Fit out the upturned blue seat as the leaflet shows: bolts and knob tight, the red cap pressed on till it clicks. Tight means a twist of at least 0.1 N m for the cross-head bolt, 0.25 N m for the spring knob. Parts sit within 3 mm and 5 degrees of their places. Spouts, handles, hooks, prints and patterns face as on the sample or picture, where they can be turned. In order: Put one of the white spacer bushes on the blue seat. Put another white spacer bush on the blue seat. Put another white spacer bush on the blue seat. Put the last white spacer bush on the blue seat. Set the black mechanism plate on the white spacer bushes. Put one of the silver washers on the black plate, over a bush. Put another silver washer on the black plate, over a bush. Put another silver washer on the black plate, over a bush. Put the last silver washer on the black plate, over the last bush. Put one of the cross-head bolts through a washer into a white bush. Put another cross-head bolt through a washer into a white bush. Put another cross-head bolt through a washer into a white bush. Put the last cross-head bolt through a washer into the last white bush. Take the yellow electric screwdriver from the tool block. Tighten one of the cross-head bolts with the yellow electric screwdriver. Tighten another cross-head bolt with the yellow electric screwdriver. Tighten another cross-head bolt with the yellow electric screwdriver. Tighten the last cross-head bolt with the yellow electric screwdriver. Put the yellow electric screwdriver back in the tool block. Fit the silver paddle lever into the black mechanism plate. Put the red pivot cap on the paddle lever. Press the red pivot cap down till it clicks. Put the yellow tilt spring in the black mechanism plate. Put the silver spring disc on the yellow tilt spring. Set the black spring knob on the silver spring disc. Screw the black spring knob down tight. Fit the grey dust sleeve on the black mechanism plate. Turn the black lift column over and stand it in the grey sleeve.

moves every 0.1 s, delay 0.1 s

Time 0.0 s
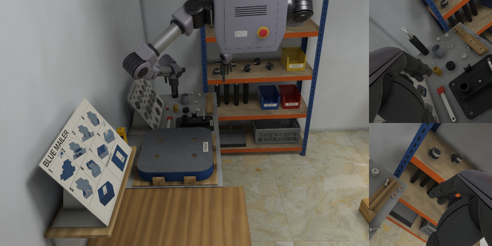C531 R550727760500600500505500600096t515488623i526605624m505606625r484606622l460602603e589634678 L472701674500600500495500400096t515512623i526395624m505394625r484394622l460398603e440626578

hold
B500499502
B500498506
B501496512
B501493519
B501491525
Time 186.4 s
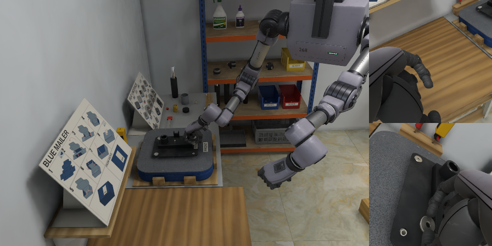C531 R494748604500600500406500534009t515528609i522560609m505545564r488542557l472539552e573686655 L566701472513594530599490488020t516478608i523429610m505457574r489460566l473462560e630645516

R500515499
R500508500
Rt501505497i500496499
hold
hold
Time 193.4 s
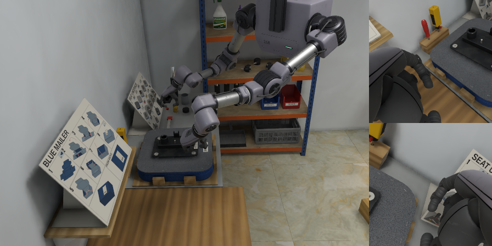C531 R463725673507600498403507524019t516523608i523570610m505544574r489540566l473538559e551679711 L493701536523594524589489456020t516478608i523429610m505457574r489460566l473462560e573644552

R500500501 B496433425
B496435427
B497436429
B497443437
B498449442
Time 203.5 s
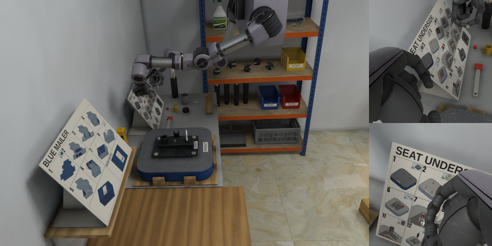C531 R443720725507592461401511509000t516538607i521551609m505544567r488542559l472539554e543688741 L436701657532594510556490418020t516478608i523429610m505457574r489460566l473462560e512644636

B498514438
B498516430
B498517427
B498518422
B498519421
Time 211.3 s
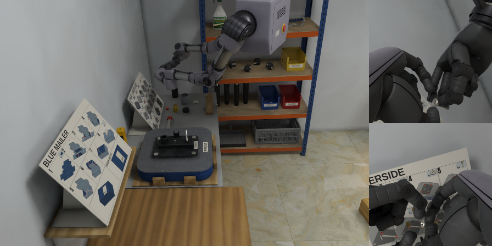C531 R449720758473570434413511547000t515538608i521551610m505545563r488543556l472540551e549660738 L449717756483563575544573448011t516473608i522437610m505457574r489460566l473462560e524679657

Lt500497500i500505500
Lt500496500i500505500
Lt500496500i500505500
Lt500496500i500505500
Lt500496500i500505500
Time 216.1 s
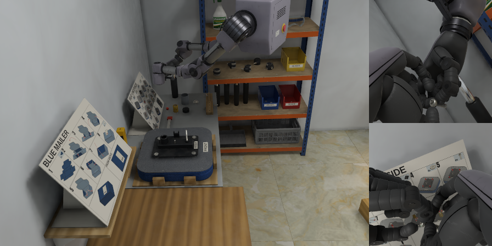C531 R454718759476561425413521544000t516538609i521551610m505545563r488543556l472540551e552662741 L453715759505572569502569427012t515473608i523435609m505457575r489460566l473463559e507667661

hold
hold
Lt501496500i500503500
Lt500495500i499505500
Lt500495500
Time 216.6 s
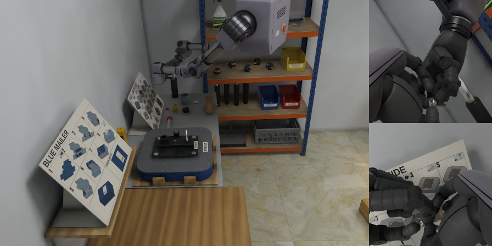C531 R454718759476561425413521544000t516538609i521551610m505545563r488543556l472540551e552662741 L453715759505572569502569427009t515471608i522436609m505457575r489460566l473463559e506667662

Li500505500
Li499505500
Lt500499500i499505500
Lt500497500i499505500
Rt500506497 Lt500496500i499505500
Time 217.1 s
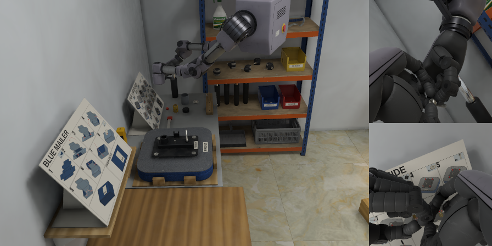C531 R454718759476561425413521544000t516538609i521551610m505545563r488543556l472540551e552662741 L453715759505572569502569427002t515467608i522444610m505457575r489460566l473463559e506667662

Lt500501500i499505500
Lt501500499i500501499
Lt501496498i500503497m500500498r500500498l500500499
Lt501496498i500501498m500500497r500500497l500500497
Rt501503499i500494496 Lt500496499i500502499m500500497
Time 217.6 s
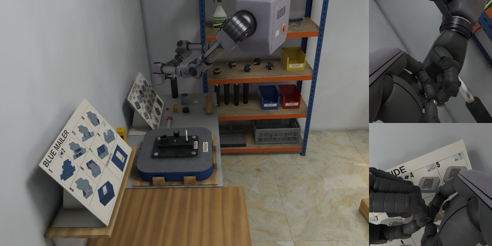C531 R454718759476561425413521544000t516538608i521551610m505545563r488543556l472540551e552662741 L453715759505572569502569427000t515466608i521446609m505457574r489460565l473463559e506667662

Rt501502499i500496497m500500501r500500501l500500501 Lm500500497r500500497
Rm500500502r500499502l500499502 Li500503499m500500497r500499498l500499498
Rm500500503r500499503 Lm500500497r500499498
hold
hold
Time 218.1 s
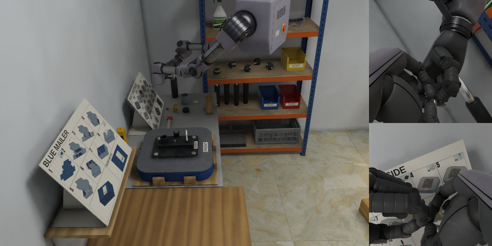C531 R454718759476561425413521544000t516538608i521551610m505544565r488542557l472539553e552662741 L453715759505572569502569427000t515466608i521446610m505457569r489459561l473462555e506667662

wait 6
Rt500501500i500498499
Rt500500501i500499500
Rt500499500i500501500
hold
Rt500498500i500502500
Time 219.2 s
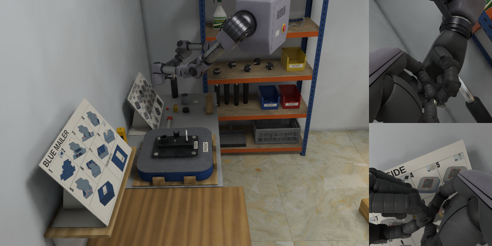C531 R454718759476561425413521544000t516537609i521552610m505545566r488542559l472539553e552662741 L453715759505572569502569427000t515466608i521446610m505457568r489459561l473462555e506667662

Rt500498500i500502500
Rt500495500i500506500
Rt500491500i501512499m500499504r500499504l500499503
Rt500491501i501511500m500499505r500499505l500499504
Rt500494500i501507500m500500506r500499505l500499505
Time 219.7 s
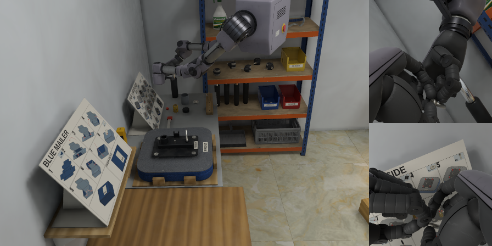C531 R454718759476561425413520544007t516530608i522561609m505544568r488541561l473539554e552662741 L453715759505572569502569427000t515466608i521446610m505457568r489459561l473462555e506667662

Rt500499500i500502500m500500504r500499504
Rm500500503l500499502
hold
Rt500501500m500500501l500500501
R501497505
R504493515
R509492526501501500500 L500498498
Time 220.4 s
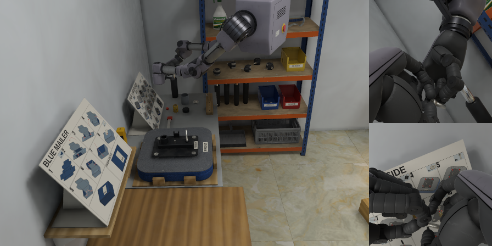C531 R454717760476561425413521544011t516528609i523565609m505544574r489540566l473538559e552662742 L453715759505572569502569427000t515466608i521446610m505457568r489459561l473462555e506667662

R516494534503501499500 L499494495
R526502535505501498500 L499491487499500500500
R535511533508502498500 L499490479497498499500
R542516529510503497500 L499493469493496498500
R545516526510503496500 L498497461489494498500
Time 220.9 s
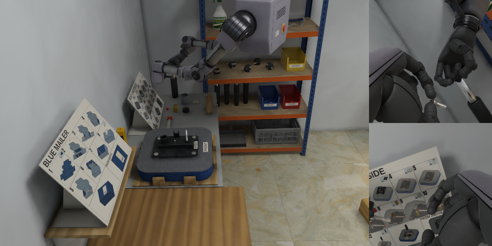C531 R463716775476566429414519547011t516528609i523565609m505544574r489540566l473538559e560666748 L453712755505573568502568427000t515466608i521446610m505457568r489459561l473462555e511673658

R546512525511502496500 L496498456487492498500
R548509523512502496500 L496499454487491498500t502496499i500504498m500499499r500500499l500500499
R550507519512501495500 L496500455487492497500i500505497m500499498r500499498l500499498
R551504515512501495500 L496500459488493497500t502495498m500500497
R551499513513501495500 L496499466489494498500m500500497r500499498l500499498
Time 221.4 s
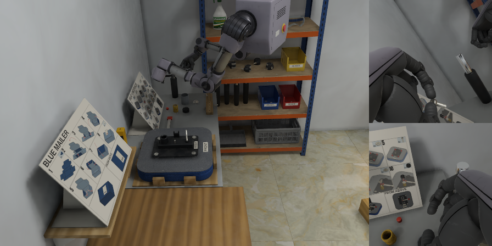C531 R492724789480582447418515555011t516528609i523565609m505544574r489540566l473538559e581680746 L450711730500587549516549414000t515466609i521447610m505456567r488459560l473461554e522683647

R553495509513500494500 L498500473491495499500t501494497r500499498l500499498
R552491505513499494500 L499500483494497499500m500499498r500499498
R553487501514499495500 L499500493r500499498
R551484497513499495500
R551480493513498495500 L500500500
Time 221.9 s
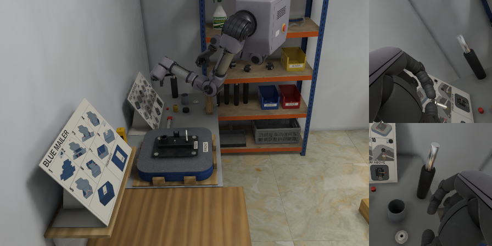C531 R520721793488595470419509559011t516528609i523565609m505544574r489540566l473538559e606687742 L449711718498593538524537410000t516466609i521447610m505455564r488457557l472460551e524685642

R547477489513497495500 L500500500
R544474485512497496500
R538474484511497496500
R530477485508497497500
R522482487506497498500
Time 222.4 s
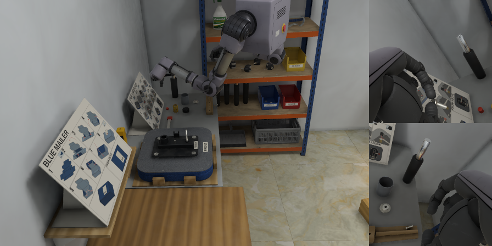C531 R545708787498600493418502557011t516528609i523565609m505544574r489540566l473538559e632686738 L449711717499593538524537410000t515466609i521447610m505455563r488457556l472460551e524685642

R515488491504498499500
R510492494502499499500
hold
R500499500
R499500500500500500500
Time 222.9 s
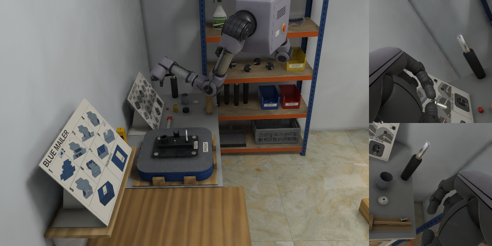C531 R553702783500600500416500554011t516528609i523565609m505544574r489540566l473538559e641684737 L449711717499593537524537410000t515466609i521447610m505455563r488457556l472460551e524685642

hold
hold
B500500505
B500500518
B500501536
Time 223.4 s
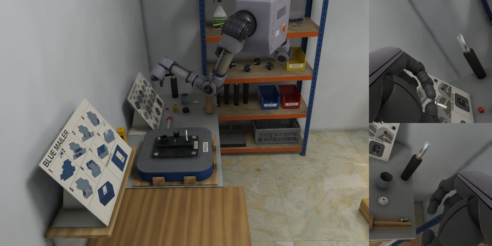C531 R552702783500600500416500554011t516528609i523565609m505544574r489540566l473538559e640684737 L448711717498593538524537410000t515466609i521447610m505455563r488457556l472460551e524685641

B500501551
B500501559
B500501561
B500501552
B500500539
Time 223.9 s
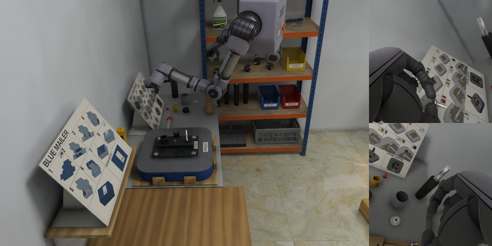C531 R530702774500600500407500538011t516528609i523565609m505544574r489540566l473538559e625684744 L440711690492593537540537416000t515466609i521447610m505455563r488457556l472460551e528685629

B500500520
hold
hold
hold
hold
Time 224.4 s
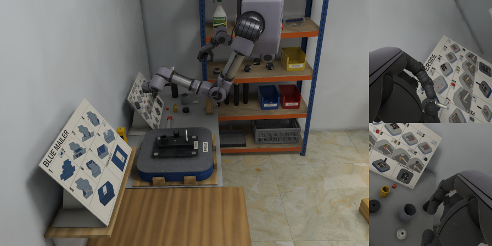C531 R522702769500600500405500531011t516528609i523565609m505544574r489540566l473538559e619684747 L438711679489593536546537419000t515466609i521447610m505455563r488457556l472460551e531685625

hold
R493509503499499499500 L501500490497498499500
R486519506498498497500 L503502479494496497500
R478526507497497496500 L503510471492495496500
R473532507496496496500 L504521469492495496500
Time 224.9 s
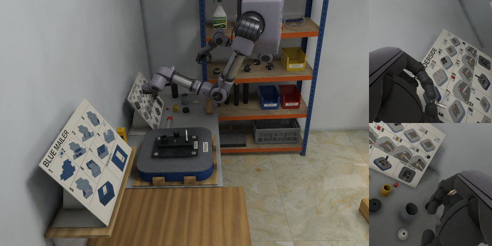C531 R518707771503600498404503529011t516528609i523565609m505544574r489540566l473538559e616685746 L439712673490595530550531419000t515466609i521447610m505455563r488457556l472460551e532686624

R468537504495495495500 L505531468491494496500
R465538500494493495500 L505536468491494496500
R462537494493491496500 L505538467491494496500
R461534488492491497500 L505538467491494496500
R461531481492490498500 L505537469491494496500
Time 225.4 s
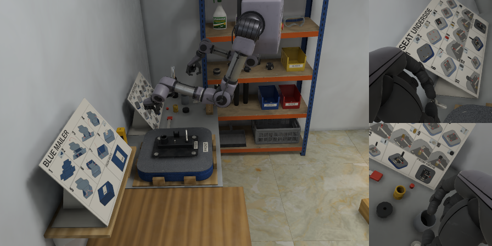C531 R502725771511599488402513517011t516528609i523565609m505544574r489540566l473538559e593689741 L441728657494599515559516421000t515466609i521447610m505455563r488457556l472460551e535688615

R459527476492489499500 L505536470491494496500
R461522472492488500500 L504530476493496497500
R463518468491488500500 L503524482495497497500
R465514464492487500500 L502519490
R465510460492487501500 L500514496
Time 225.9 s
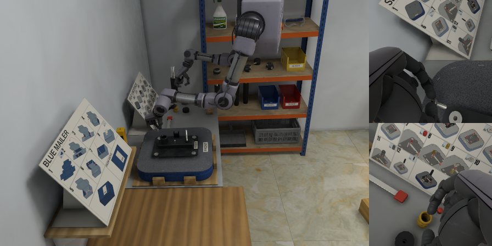C531 R480739756518595474402517491011t516528609i523565609m505544574r489540566l473538559e568685735 L444746641500600501567500426000t515466609i521447610m505455563r488457556l472460551e537689611

R468506458492487502500 L500507500
R472502457493487502500 L500502501
R474499454493486502500
R476496452493486502500
R479493452494486502500
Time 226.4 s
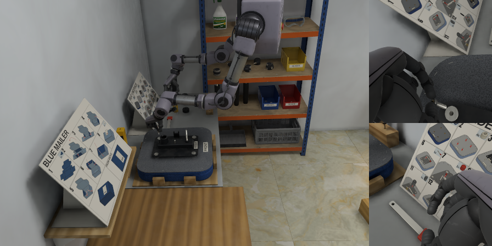C531 R463741732523591466407510464011t516528609i523565609m505544574r489540566l473538559e546675729 L443749641500600500567500426000t515466609i521447610m505455563r488457556l472460551e537688611

R483492453494487503500
R488491459495488503500
R492492467496490502500
R494494476497493501500
R496495483498496501500
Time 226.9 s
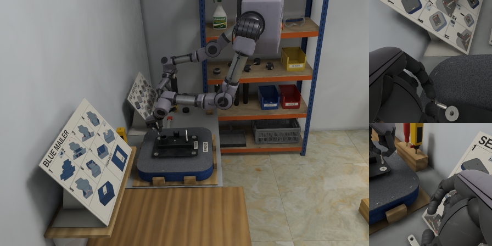C531 R456737712527589464416503445011t516528609i523565609m505544574r489540566l473538559e532663723 L443749641500600500567500426000t515466609i521447610m505455563r488457556l472460551e537688611

R498497492499498501500
hold
hold
hold
hold
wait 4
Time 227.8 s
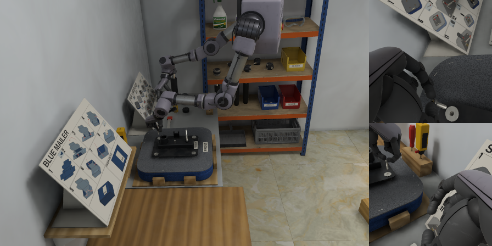C531 R454736707527589463419501442011t516528609i523565609m505544574r489540566l473538559e530660722 L443749641500600501567500426000t515466609i521447610m505455563r488457556l472460551e536688611

L500501500
L500503499
L500505499
L500506498
L500505499t500494497i500504498m500500499l500500499
L500505499
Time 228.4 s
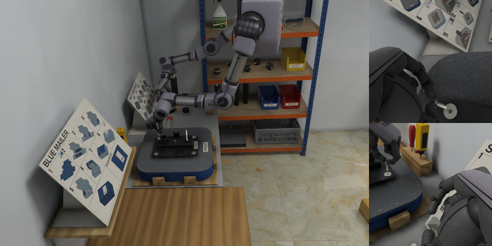C531 R454736708527589463419501442011t516528609i523565609m505544574r489540566l473538559e530660722 L443751640500600500567500426000t515466609i521447610m505455563r488457556l472460551e536688611

L501505499
L501505499
L500505500
L499504500
L500504500
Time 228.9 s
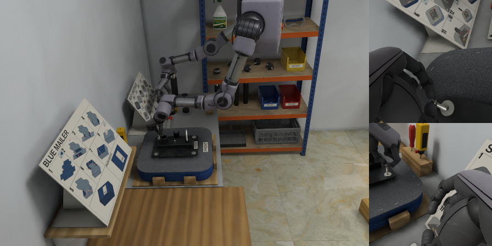C531 R454736708527589463419501442011t516528609i523565609m505544574r489540566l473538559e530660722 L444754640500600501567500426000t515465608i521446610m505455562r488457556l472460550e536688610

L500504500499500500500
L500504500
R500500500 L500503500
L501500500
hold
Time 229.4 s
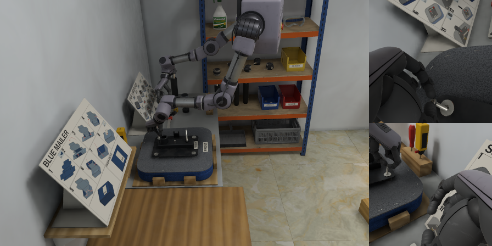C531 R454736708527589463419501442011t516528609i523565609m505544574r489540566l473538559e530660722 L443755640500600500567500426000t514465608i521446610m505455562r488457556l472460550e535688611

hold
hold
hold
hold
L500496500
L500492500t502497499i500504498m500500501l500500501
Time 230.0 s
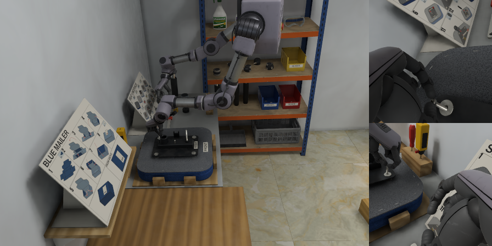C531 R454736707527589463419501442011t516528609i523565609m505544574r489540566l473538559e530660722 L444755640500600500567500426000t514465608i521446610m505455562r488457556l472460550e536688611

L500488500t501498499i500503498m500501503r500501502l500501502
L500487500m500501504r500502503l500501503
L499487500
L498491500m500500502r500501502
L497496500
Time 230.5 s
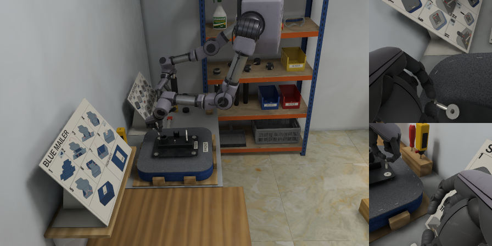C531 R454736707527589463419501442011t516528609i523565609m505544574r489540566l473538559e530660722 L443749640500600500567500426000t515466608i521446610m505456566r488459559l473461553e537688610

L497500500
L498502500
hold
hold
hold
Lm500500501r500500501l500501501
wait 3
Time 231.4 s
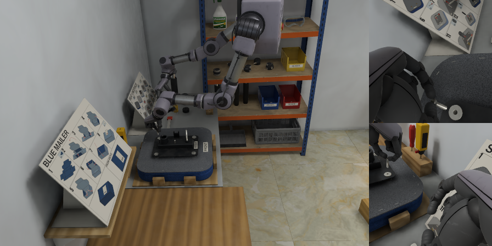C531 R454736707527589463419501442011t516528609i523565609m505544574r489540566l473538559e530660722 L442749640500600500567500426000t515466608i521446610m505456568r488459560l473462554e535688611

hold
L500501501
L501503501
L501505501
L501506500
L501506500
L501505500
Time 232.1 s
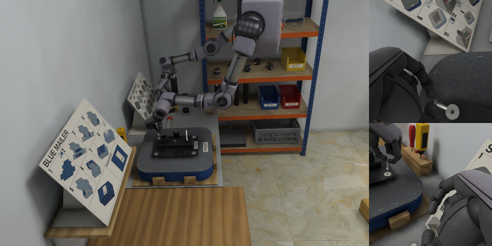C531 R454736707527589463419501442011t516528609i523565609m505544574r489540566l473538559e530660722 L443751641500600500567500426000t515466608i521446610m505456568r488459560l473462554e536688611

L501506500
L501506501
L500505501
L500504500
L500504499
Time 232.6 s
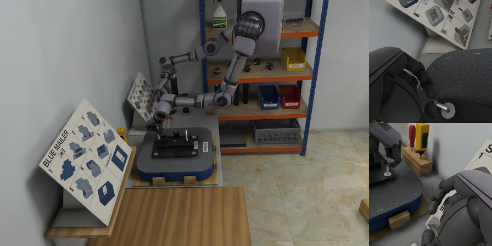C531 R454736707527589463419501442011t516528609i523565609m505544574r489540566l473538559e530660722 L443754641500600500567500426000t515466608i521446610m505456568r488459560l473462554e535688611

L500504499
L500504500
L500503500
L500503500
L500503500
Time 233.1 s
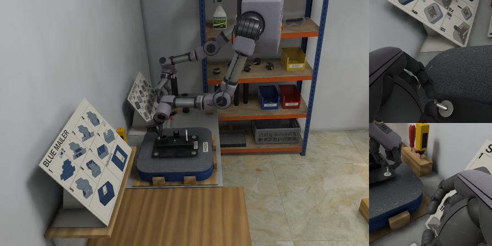C531 R454736707527589463419501442011t516528609i523565609m505544574r489540566l473538559e530660722 L443755641500600500567500426000t515466608i521446610m505456568r488459560l473462554e535688612

L500503501500500501500
L501503501500500503500
L503504500499500506500
L504504500498500508500
L504504501497500509500
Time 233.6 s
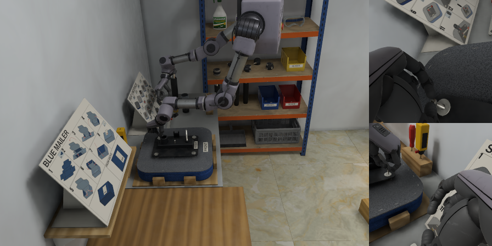C531 R454736707527589463419501442011t516528609i523565609m505544574r489540566l473538559e530660722 L444757641494600499567503426000t515466608i521446610m505456568r488459560l473462554e537689612

L503504502498500508500
L502504502499500506500
L501505500499500503500
L500505500
L500503501
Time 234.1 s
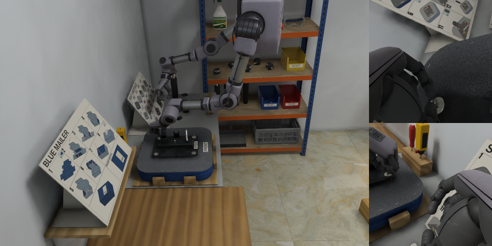C531 R454736707527589463419501442011t516528609i523565609m505544574r489540566l473538559e530660722 L445760641484599496566508425000t515466608i521446610m505456568r488459560l473462554e543690613

hold
hold
R506500507501504500500 Lt501497499
R514500514502508499500 Lt501499500i500501500
R524502521502511498500 Lt500499500i500499500
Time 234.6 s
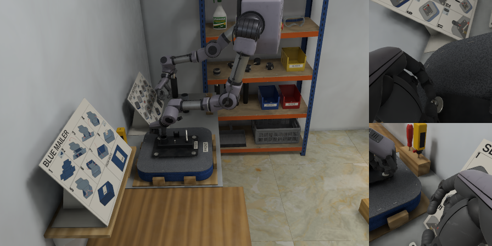C531 R456736709526589463416501445011t516528609i523565609m505544574r489540566l473538559e532663721 L444760641484599496566508425000t515466608i521447610m505456568r488459560l473462554e543690613

R526500525503513498500 L500499500t500501500
R531500529503515498500 L500490500i500498500
R533500530503517497500 L500480500t500502499
R533501531504517497500 L500470500t500503500i501494500m500500502r500500502l500500502
R532500531504517497500 L501464497500499500500t500506500i501491500m500500504r500501504l500501503
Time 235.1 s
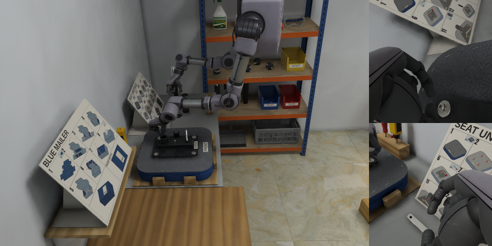C531 R471736723519590462405508470011t516528609i523565609m505544574r489540566l473538559e556682719 L445754641484599496566508425002t515468608i522445610m505456568r488459561l473462554e544690613

R531500529503516498500 L504463485500495498500t500507501i501491500m500500505r500501504l500501504
R528500525503514498500 L510466472501490496500t500504500r500501503
R522501519502511498500 L513468467502488496500t500501500m500500502r500500502l500500502
R516501515502508498500 L515468467502488496500
R508500509501505499500 L518467470502488495500m500500501
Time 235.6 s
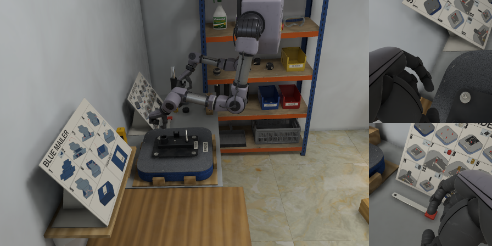C531 R486736736513592463401512496011t516528609i523565609m505544574r489540566l473538559e575689721 L449735630489599496576506436013t515473608i523435610m505456573r489460566l473463559e550691604

R502500503 L520466473501488496500
L521465477501487496500
R500500500 L523464480502488496500
L525463483502488497500
L525464485502489497500
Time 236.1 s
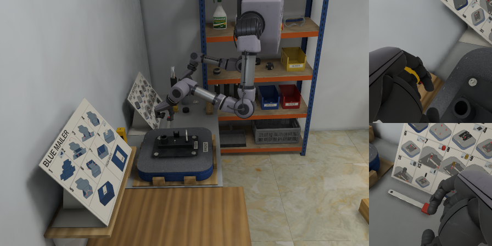C531 R487736738512592463401513498011t516528609i523565609m505544574r489540566l473538559e578690722 L460716616496600498589502455013t515473608i523435610m505456574r489460566l473463559e558689586

L523470491502491498500
L519475493501493498500
L514483496501495498500
L510488497501496499500
L505494499
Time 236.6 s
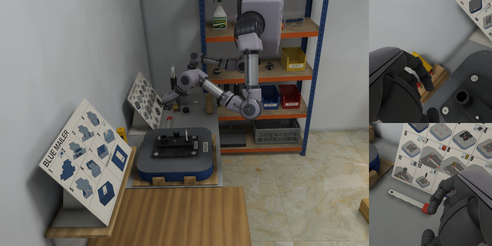C531 R487736737512592463401513498011t516528609i523565609m505544574r489540566l473538559e578690722 L471703612499600500595501468013t515473608i523435610m505456574r489460566l473463559e563684574

hold
hold
hold
B500501501
B499508506
B497520515
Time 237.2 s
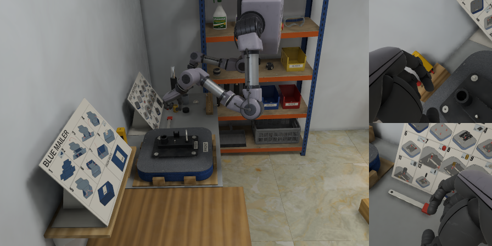C531 R487736737512592463401513498011t516528609i523565609m505544574r489540566l473538559e577690722 L471702612500600500595500470013t515473608i523435610m505456574r489460566l473463559e563684572

B495534526
B493546535
B491554540
B490558544
B489560546
